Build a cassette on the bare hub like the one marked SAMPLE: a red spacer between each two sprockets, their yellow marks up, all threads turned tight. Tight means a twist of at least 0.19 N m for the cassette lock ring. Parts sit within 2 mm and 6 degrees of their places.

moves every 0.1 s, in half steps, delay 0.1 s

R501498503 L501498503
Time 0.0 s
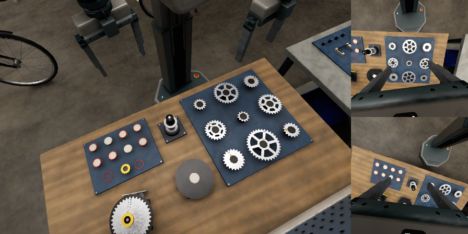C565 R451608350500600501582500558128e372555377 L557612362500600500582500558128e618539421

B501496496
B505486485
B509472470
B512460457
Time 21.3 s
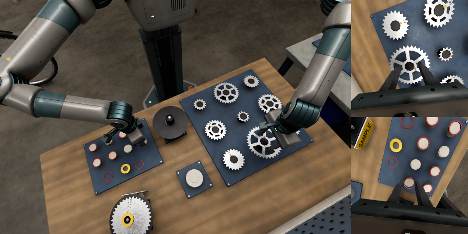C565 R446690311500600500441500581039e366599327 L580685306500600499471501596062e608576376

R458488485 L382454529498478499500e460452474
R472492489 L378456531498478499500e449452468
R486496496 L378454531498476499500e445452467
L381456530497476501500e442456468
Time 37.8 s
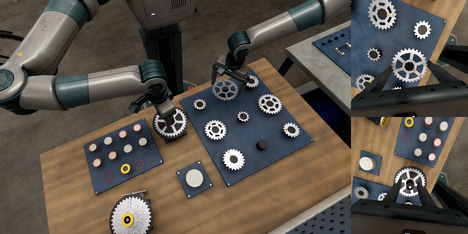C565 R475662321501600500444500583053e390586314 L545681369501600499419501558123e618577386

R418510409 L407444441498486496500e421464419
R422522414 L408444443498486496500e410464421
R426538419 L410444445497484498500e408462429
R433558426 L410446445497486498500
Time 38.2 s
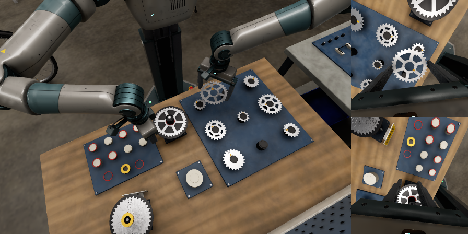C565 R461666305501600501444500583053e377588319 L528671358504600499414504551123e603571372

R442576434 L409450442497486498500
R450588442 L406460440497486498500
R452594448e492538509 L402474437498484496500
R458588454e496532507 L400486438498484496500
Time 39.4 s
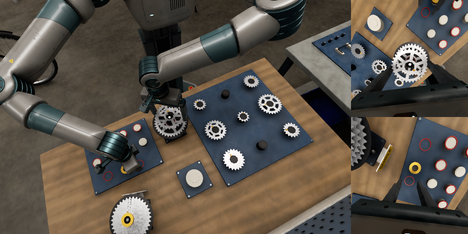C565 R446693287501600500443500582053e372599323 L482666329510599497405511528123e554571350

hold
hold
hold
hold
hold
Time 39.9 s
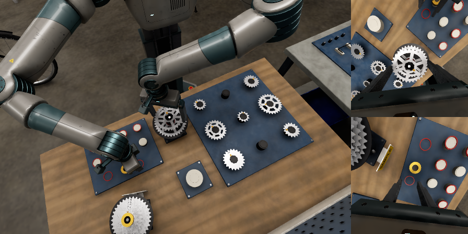C565 R446692287500600500443500582053e372599323 L482666328510599497404511527123e553571350

hold
hold
hold
R502496504 L505498503
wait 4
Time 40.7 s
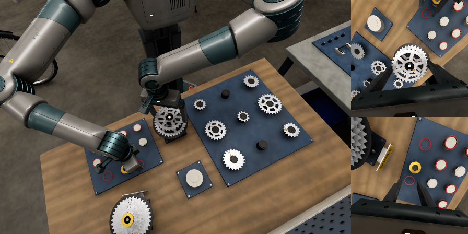C565 R446692287500600500443500582053e372599323 L483667328510599497404511527123e554571350

R502514504 L501504503
R503532502 L498508503
R502538504 L498512503
R502530501 L499508502
R501520503 L504504500
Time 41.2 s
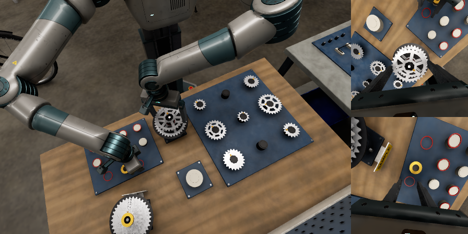C565 R446697287500600500443500582053e374601323 L482668329510599497404511527123e553572350

R501514503 L509500501
L509500504
R503502502 L510502506500502500500
R503500502 L507502504502502504500
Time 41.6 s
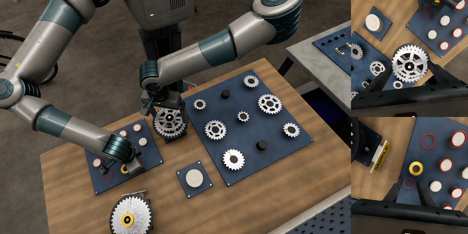C565 R446700287500600500443500582053e374603323 L483669329510599497404510527123e554573350

L506502502504502509500
L503504502504500512500
L502504504503496514500
hold
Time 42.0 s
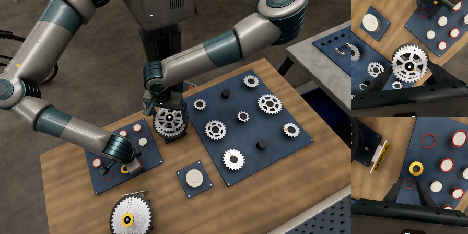C565 R446701287500600500443500582053e374603323 L483669328504600499404505528123e558574351

hold
L502498504
L502498504500500500500
hold
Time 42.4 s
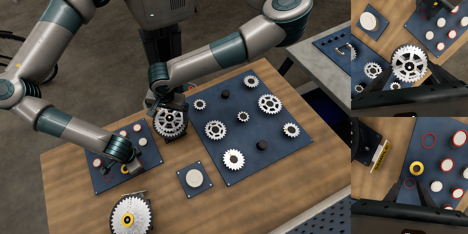C565 R446701287500600500443500582053e374603323 L483670329501600500404501526123e560576351

hold
L502504504
R500498504 L502512504
L502524504
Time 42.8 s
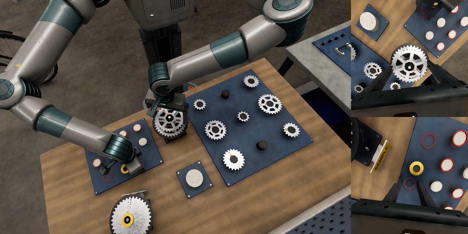C565 R446701287500600500443500582053e374603323 L483670329500600500404500526123e560576351

L502530504
L502530504
L502524504
L502516504
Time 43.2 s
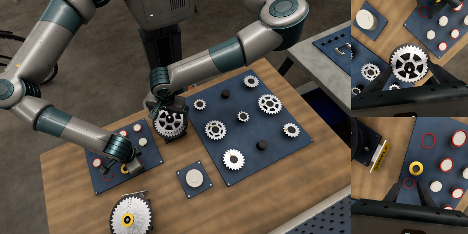C565 R446701287500600500443500582053e374603323 L483676329500600500404500526123e560580351

L502508504
hold
hold
R502496501499500502460 L502500504500500500510
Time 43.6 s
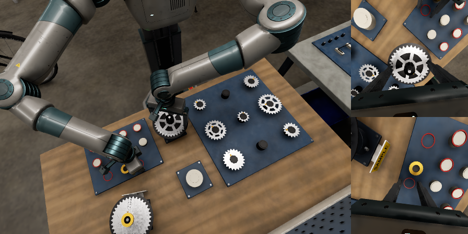C565 R446701287500600500443500582053e374603323 L483677329500600500404500526123e560581351

R502496501499500502460
R502496501500500500461
R501498503
R501494503 L501492503
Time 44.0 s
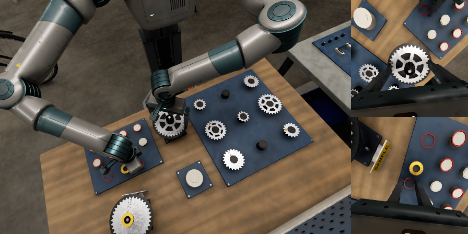C565 R446700287500600500443500582039e374603323 L483677329500600500404500526128e560581351

R501488503 L501480503
R501470503 L501456503500502500496
R501446503 L501430503
R506428509 L521420508500502500500
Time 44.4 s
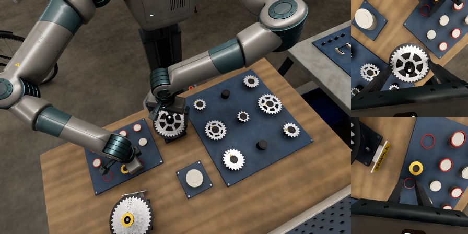C565 R446698287500600500443500582039e373601323 L483673329500600500404500527124e561577351

R515422521e499464494 L554428516500502500500e550448518
R531422537500500500500e505466492 L592452523500504500500
R546420554e512466489 L618478528
R556418564498500499500 L630496531500504500500
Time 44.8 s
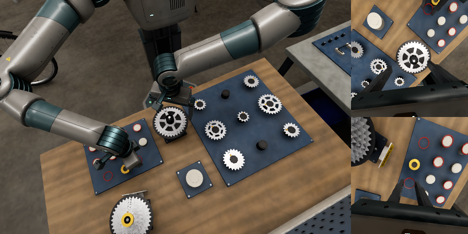C565 R448686290501600499443501582039e372596323 L490662330500600499404500528124e569570354

R560416569 L632504532501504498500
R561420572498500499500 L629506533501504498500
R562426573 L629510533501504498500
R568440579498500499500 L629518533501504498500
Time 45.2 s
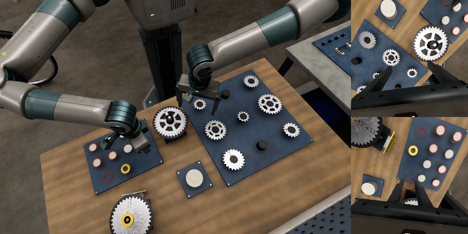C565 R459671301501600498443503582039e375590320 L514662336500600499405500531124e590569363

R574458585e559482471 L629526533503504499500e602516575
R578476590499500497500 L627532532502504501500e593516577
R579488591 L628536530500504500500e587518579
R572500584499500497500 L625538530500504500500e582520583
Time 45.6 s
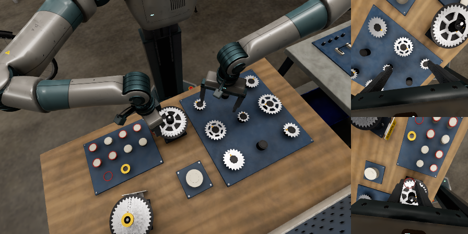C565 R471663316502600496443504582039e385587316 L536666341500600500406500533124e608571377

R557512570 L624540532501504498500e575524584
R537516545498500499500 L625538530501504498500e572524589
R520514525 L624536529e566520590
R505512510 L623540531498504499500e559522590
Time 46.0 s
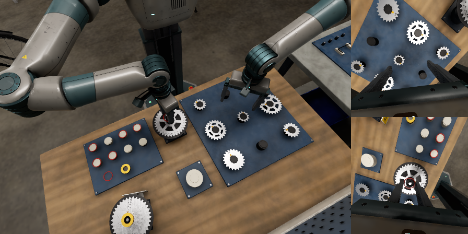C565 R482664328503600496443505582039e398589312 L559674346500600500407500536124e623575392

L622538528498504499500e553516588
L621538530
L622538528501504498500
L612536529
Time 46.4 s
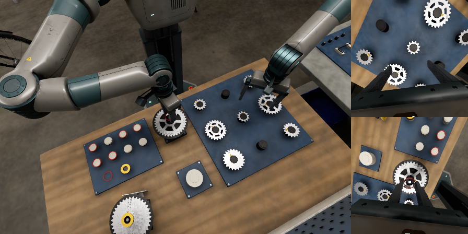C565 R483666329503600495443506582039e399590312 L581681351499600500407500538124e633578409

L595530523501504498500
L566518516
L538510510498502499500
L517504506
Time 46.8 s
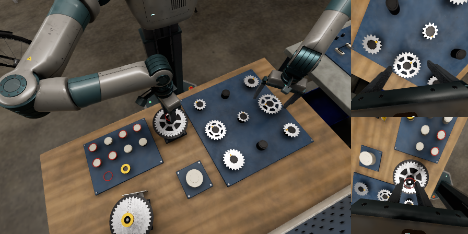C565 R483666329503600495443506582039e399590312 L600687355500600500408499540124e638581422

hold
R499498502
hold
hold
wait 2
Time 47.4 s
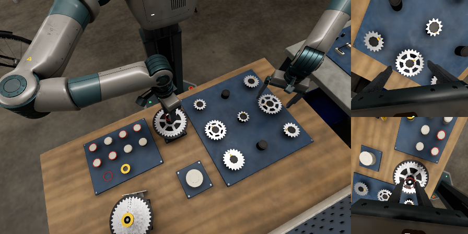C565 R483666329503600495443506582039e399590312 L602688356500600500409500540124e638582422

hold
R494500501 L496496500
L493496500
R494500501
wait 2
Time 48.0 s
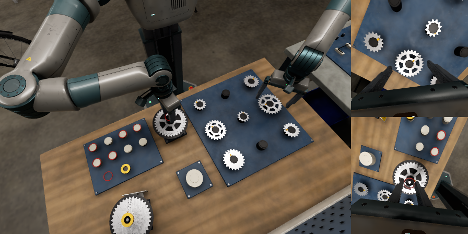C565 R483666329503600495443506582039e398590312 L601687355500600500409500540124e638582422

hold
R496504502501500498500 L497512501
R494510501 L497524501e495508485
R494514501 L497528501
R497512501 L500522500
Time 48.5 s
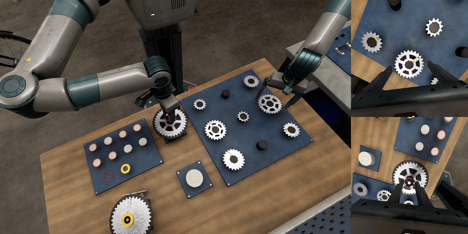C565 R482667329504600496444505582039e398591312 L601690355500600500409500540124e638583421

R500508500 L499514502
R500504500502500501500 L499510502
R500502500505500503500
R499502502508500505500 L499502502
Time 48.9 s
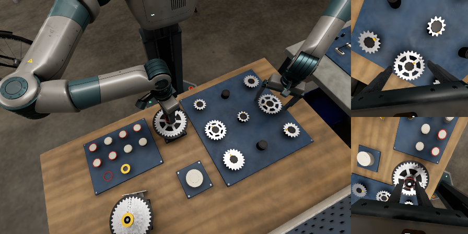C565 R483669329503600497443505582039e398592312 L601693355500600500408500540124e638584420

L499500502
R498500503
hold
hold
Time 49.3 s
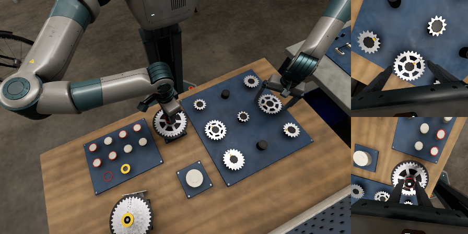C565 R483669329501600500443501582039e399592312 L601694355500600500409500540124e638584420

R497510501
R497522501
R497532501
R499532502
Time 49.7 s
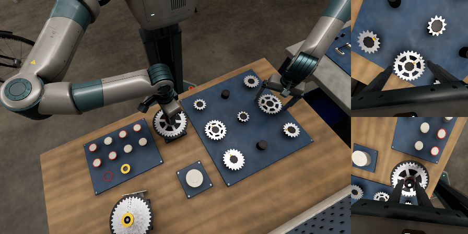C565 R482673329501600500443500582039e399594312 L601694355500600500409500540124e638584420

R499524502
R497514501
R497506501
hold
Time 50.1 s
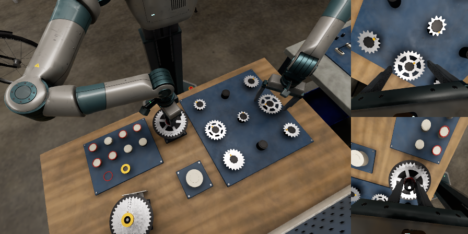C565 R483676329501600500443501582039e399597312 L601694355500600500409500540124e638584420

hold
R499500502500500500511 L497498501500500500460
L497498501500500500460
L497498501500500500460
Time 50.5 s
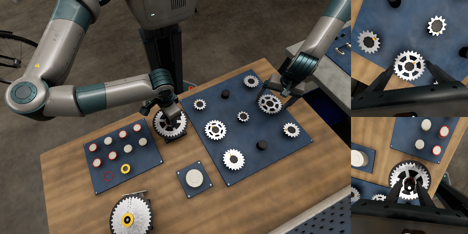C565 R483676329501600500443501582050e399597312 L601694355500600500409500540106e638584420

L499498502500500500490
R496496502 L499496502500500500490
R496486502 L499490502500500500490
R497472501500500500503 L499482502
R499448502 L496470502
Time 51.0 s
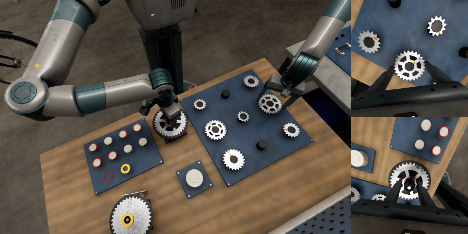C565 R482674329501600500443501582053e399596312 L601693355500600500409500540107e638584420

R493428503 L494460501500502500500
R465428499e466450505 L473450497500506500500
R432444495 L447446490501514498500
R402470490 L409450482499524497500e477472440
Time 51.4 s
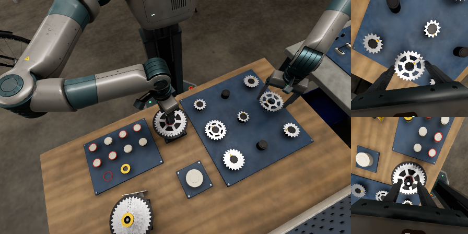C565 R480664329501600500443501582053e397590312 L599686355499600500409500542107e638581421

R384490488 L385456476499530497500e465478418
R375506487 L371462472498536496500e456478405
R377518488 L368464472499538497500e449480401
R386532489 L371462472498540499500e442480401
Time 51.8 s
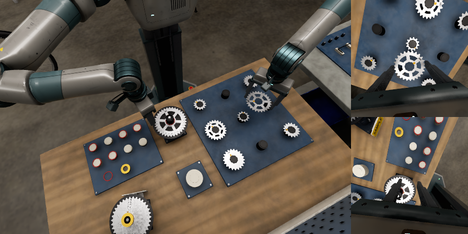C565 R459662326502600500443501582053e377587319 L579679350502600499419502559107e633577409

R392550490501500503500 L370466474498538499500e434482399
R401566491 L370466474497538498500e431482404
R410578492 L370464474497540498500e422482403
R416588494499500502500 L371466475498540499500e416480408
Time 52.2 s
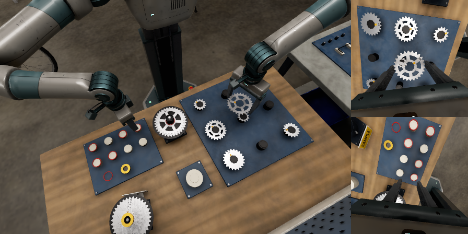C565 R441672324501600501443500582053e358589331 L556673345503600497436504576107e622573391

R422586493 L371462472497540501500e411478412
R432574495 L370464474497538501500e408482417
R448556495 L370464474496538500500e403484421
R467536500 L370472474496538500500e400490426
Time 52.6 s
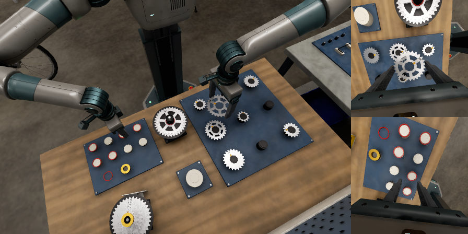C565 R427687322500600501443500582053e348594340 L532666340503600495456506590107e606569375

R484518499 L370478474496540500500e392490431
R494506501 L368486472497540501500
L368492472497540501500
L367496474496538502500
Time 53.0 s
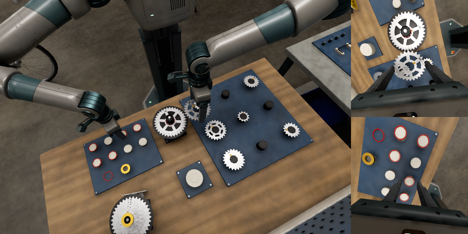C565 R423691322500600500443500582053e346595343 L506663334502600493483508598107e581567360

L371500475494538501500
L390508479494534501500
L417514485496528502500
L452516490496518502500
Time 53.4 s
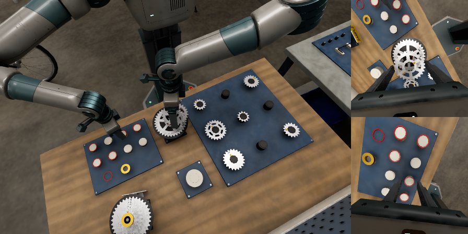C565 R423691322500600500443500582053e346595343 L487664330501600491502509600107e567569354

L481514497499512502500
L497508501
hold
L501498503
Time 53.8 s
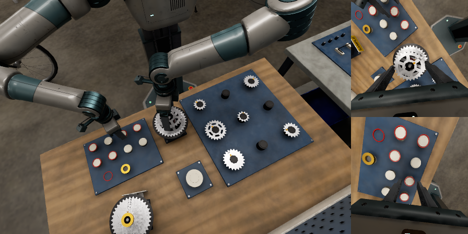C565 R424691322500600500443500582053e346595343 L482667328499600490510510599107e562573352

hold
hold
hold
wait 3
R502498504 L504498505
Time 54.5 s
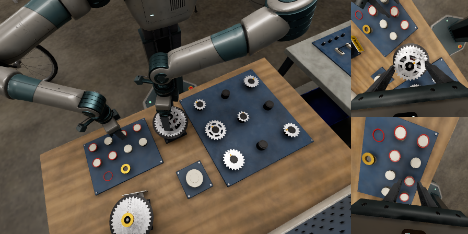C565 R424691322500600500443500582053e346595343 L482667328499600490509510599107e562572352

R505498503 L507498504e502492501
Le500496500
hold
hold
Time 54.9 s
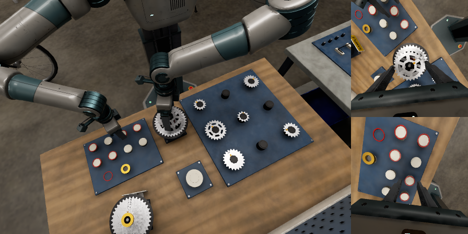C565 R424691322500600500443500582053e346595342 L483667329499600490509510599107e562572352

R501498503
Re500510500
R501506503 L500502504497500501500
R501518503 L498508506
R501522503 L497510508
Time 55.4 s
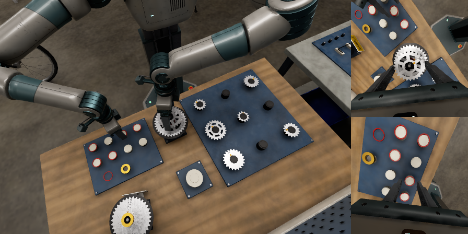C565 R424692322500600500443500582053e346597342 L483667329499599489509511599107e562573352

R501522503 L498510506
R501516503 L499506502
R501512503 L500502496
L503502495
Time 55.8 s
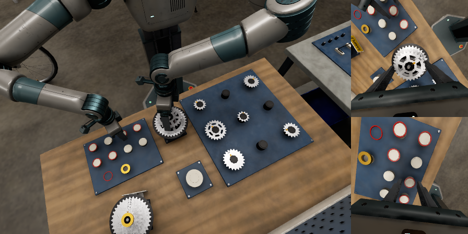C565 R424696322500600500443500582053e347598342 L482669329499599489509511599107e562574352

L506502494499502502500
R502500501 L505502496502502501500
L501504498507502500500
L502504501514500497500
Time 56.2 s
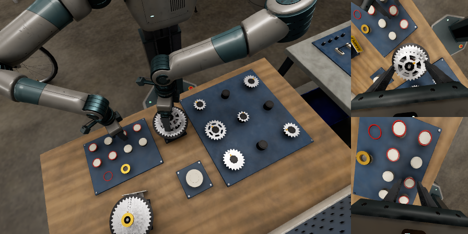C565 R424697322500600500443500582053e347599342 L483669328498600491510510599107e562575352

L501502506515498498500
L501500506512498500500
hold
hold
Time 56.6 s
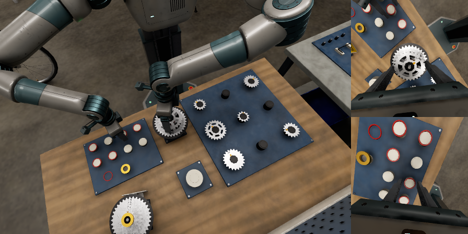C565 R424697322500600500443500582053e347599342 L483670329499600499509501600107e561576352

hold
hold
R500498504 L502508504
L502518504
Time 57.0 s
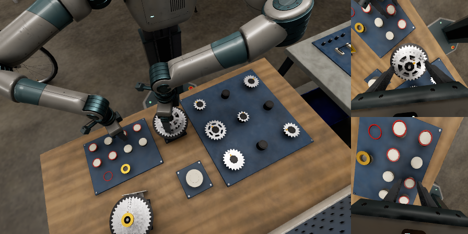C565 R424697322500600500443500582053e347599342 L483670329499600499509501600107e561576352

L502528504
L502530504
L502524504
L502514504
